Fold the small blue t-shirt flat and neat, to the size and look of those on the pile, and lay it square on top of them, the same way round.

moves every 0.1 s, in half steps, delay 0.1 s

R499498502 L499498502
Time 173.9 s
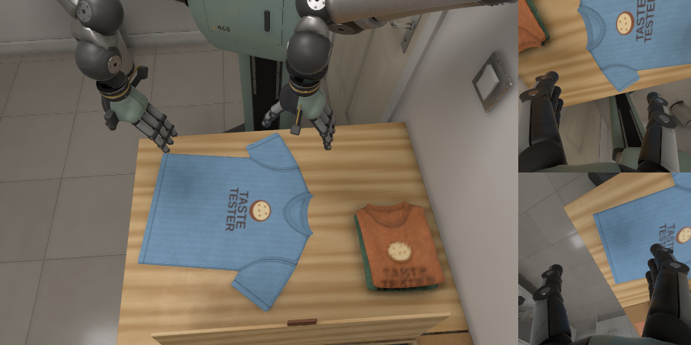C563 R425677370501600500596499472126t500425645i523574647m500574647r477574647e380587429 L516672369499600500404499528126t500576645i523426647m500426647r477426647e590589384

B504496504
B513488514
L497500501 B525478526
R493504497 B534470534
B536468536
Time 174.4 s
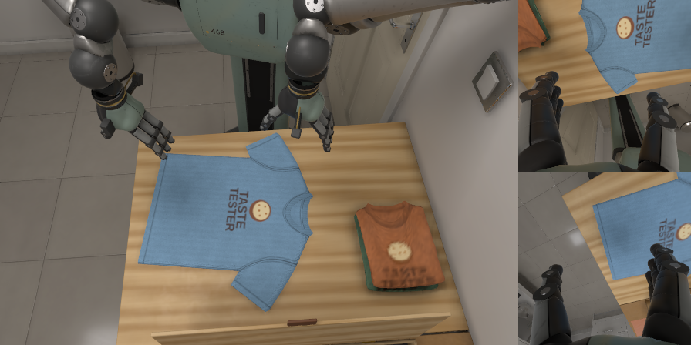C563 R422676359500600500598500478126t500425645i523574647m500574647r477574647e373587415 L513672364499600499402499522126t500576645i523426647m500426647r477426647e585589383

B531472532
B521481522
hold
hold
hold
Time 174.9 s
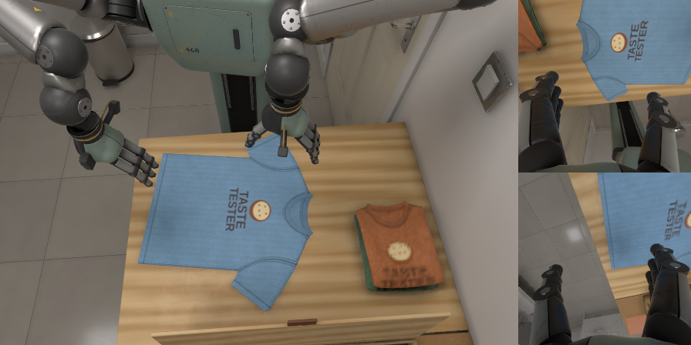C563 R418676348501600500599499485126t500425645i523574647m500574647r477574647e366586401 L509672359499600500401499515126t500576645i523426647m500426647r477426647e580589384

hold
hold
hold
hold
hold
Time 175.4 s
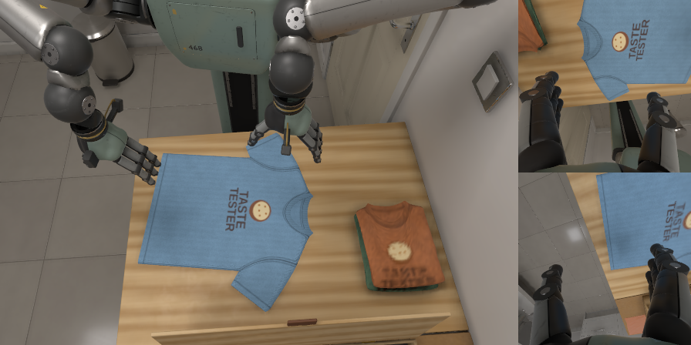C563 R418677347501600500599499485126t500425645i523574647m500574647r477574647e366587400 L508673358499600500401499515126t500576645i523426647m500426647r477426647e580589383

hold
hold
hold
R497492501e501494496 L497492501e497494497
R499480502e501482498 L499480502e499482497
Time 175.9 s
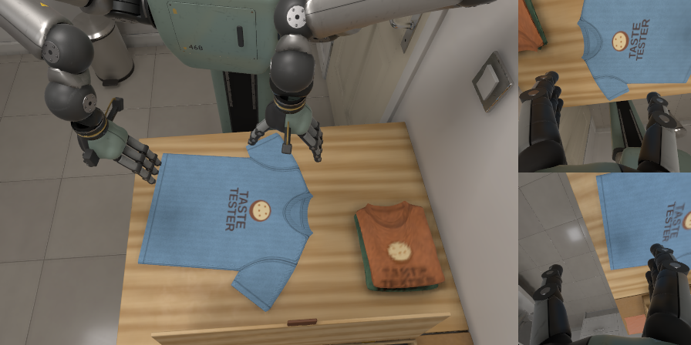C563 R418676348500600500599500485126t500425645i523574647m500574647r477574647e366586400 L509672358499600500401499515126t500576645i523426647m500426647r477426647e580588383

R501468503e501470496 L501468503e499468497
R500458504e501460496 L500458504e498460499
R500450504e503456499 L499450504e498456499
R499448502e504456501 L499448502e497456501
R499454502e503458499 L499452502e498458499
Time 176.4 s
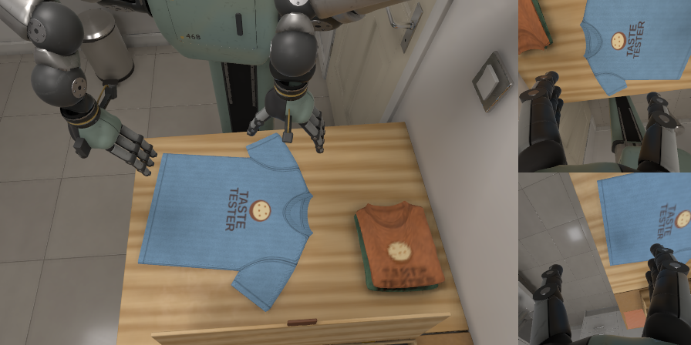C563 R418664348501600500599499485126t500425645i523574647m500574647r477574647e366575401 L509660359499600500401499515126t500576645i523426647m500426647r477426647e580578384

R499458502e501460496 L499456502e497458497
R499458502e501460496 L501460503e497458497
R499458502e501460496 L501460503e499458497
R499454502e503458499 L499454502e498458499
R501458503e503460497 L499456502e497460497
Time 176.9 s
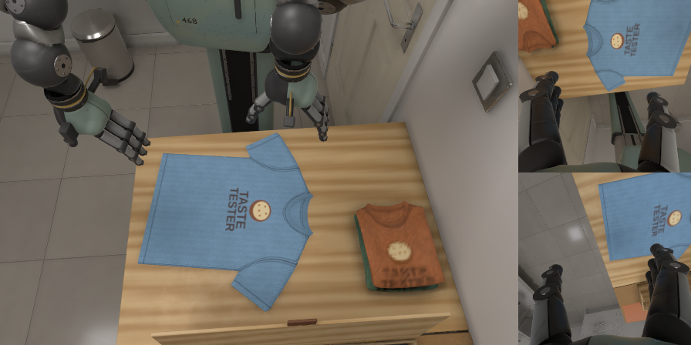C563 R418653348501600500599499485126t500425645i523574647m500574647r477574647e366564401 L509648358499600500401499515126t500576645i523426647m500426647r477426647e580566384

R501460503e501462496 L499460504e497460497
R499462502e501462496 L500462504e497460497
R499460502e501460498 L501458503e499460497
R499456502e501458498 L499456502e499458497
R500456504e501460496 L499458502e497458497
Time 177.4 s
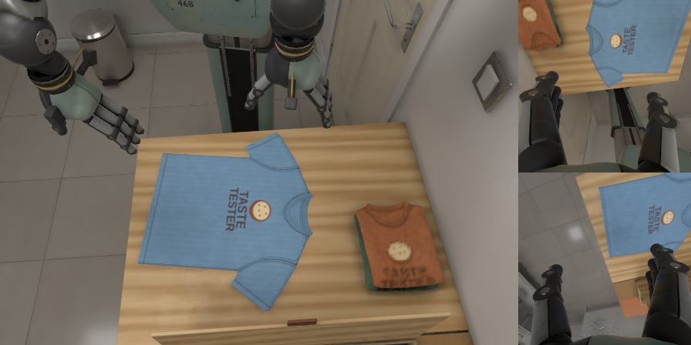C563 R418642348501600500599499485126t500425645i523574647m500574647r477574647e366552401 L509637359499600500401499515126t500576645i523426647m500426647r477426647e580555384

R500460504e501460496 L499460502e497460497
R499466502e502462494 L499464502e498462495
R499474502e500470494 L499474502e499468493
hold
hold
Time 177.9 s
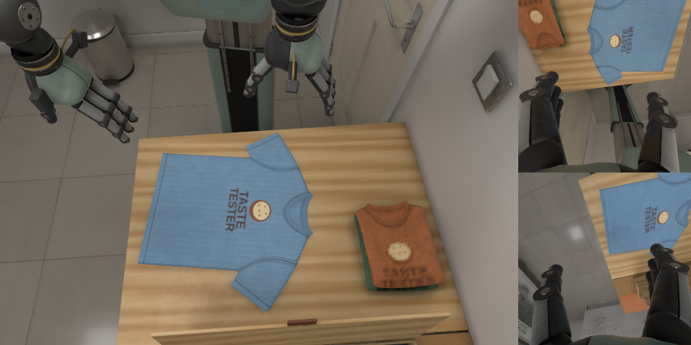C563 R418634348501600500599500485126t500425645i523574647m500574647r477574647e366544400 L509630358499600499401499515126t500576645i523426647m500426647r477426647e580546383

L500498504
hold
hold
R500508500500494500500t500501500i500499500m500499500r500499500 L501510498500494500500t500499500i500501500m500501500r500501500
R501522496500486500500t500504500i500496500m500496500r500496500 L499522491500486500500t500495500i500505500m500505500r500505500
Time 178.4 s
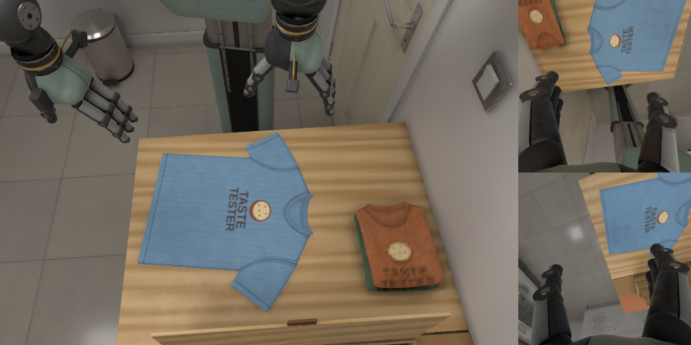C563 R418635348501600500599500486126t500425645i523574647m500574647r477574647e366545400 L509631358499600500401499513126t500576645i523426647m500426647r477426647e580547383

R503530493500482500500t500508500i500492500m500492500r500492500 L501532486500482500500t500492500i500508500m500508500r500508500
R504532491500480500500t500510500i500490500m500490500r500490500 L502534484500480500500t500490500i500510500m500510500r500510500
R504536491500478500500t500510500i500490500m500490500r500490500 L502538484500478500500t500490500i500510500m500510500r500510500
R504538491498476499500t500509499i500490499m500490499r500490499 L502540484498476499500t500491500i500511500m500511500r500511500
R504540491498474499500t500507499i500489499m500489499r500489499 L502542484498476499500t500492500i500511500m500511500r500511500
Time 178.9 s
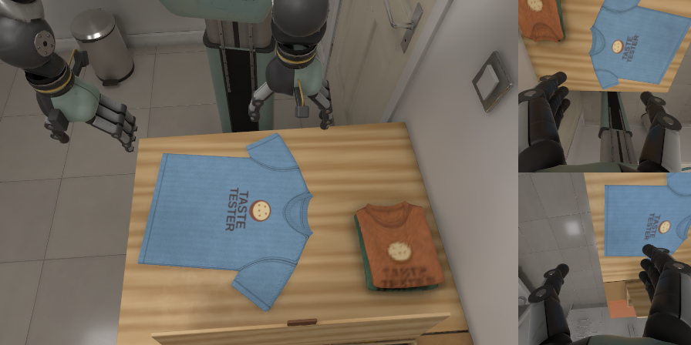C563 R419645344501600500600499506105t500437646i523560647m500560647r477560647e367548395 L509641353499600500400499493105t500563645i523440647m500440647r477440647e579552377

R504544491500474500500t500506500i500489500m500489500r500489500e514512475 L500546483500474500500t500494500i500511500m500511500r500511500e491516475
R504548489500472500500t500506500i500489500m500489500r500489500 L502550479500472500500t500494500i500511500m500511500r500511500
R504548489500470500500t500507500i500489500m500489500r500489500 L503550477498470499500t500493500i500511500m500511500r500511500
R504550489498468499500t500508500i500488500m500488500r500488500 L503552477498468499500t500492499i500511500m500511500r500511500
R505552487498468499500t500509500i500495500m500495500r500495500e506536468 L503554475498468499500t500491499i500510500m500510500r500510500
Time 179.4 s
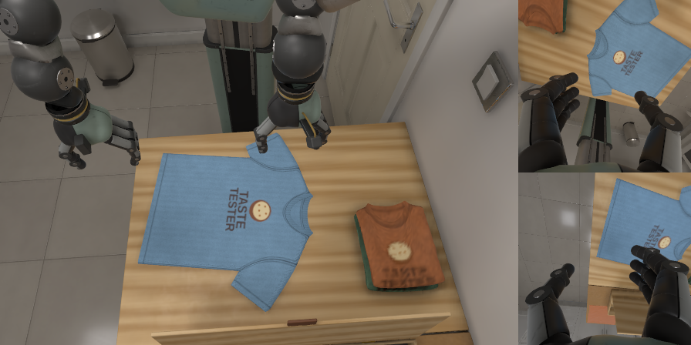C563 R421658341500600500594499533080t500446645i523543646m500543646r477543646e371553388 L510655347500600500406500467080t500554646i523456647m500456647r477456647e576558369

R505554487500468500500t500510500i500495500m500495500r500495500e503546465 L502556475500468500500t500491500i500505500m500505500r500505500
R505554487500468500500t500510500i500496500m500496500r500496500 L501558477499468502500t500490500i500504500m500504500r500504500
R505554487498468499500t500510500 L501558477497468501500t500490500
R505554487498466499500t500501500i500498500m500498500r500498500e506548468 L503558475498466499500t500499500i500503500m500503500r500503500
R505556487500466500500t500510498i500493499m500493499r500493499e506550468 L503558475500466500500t500490499i500507499m500507499r500507499e490546470
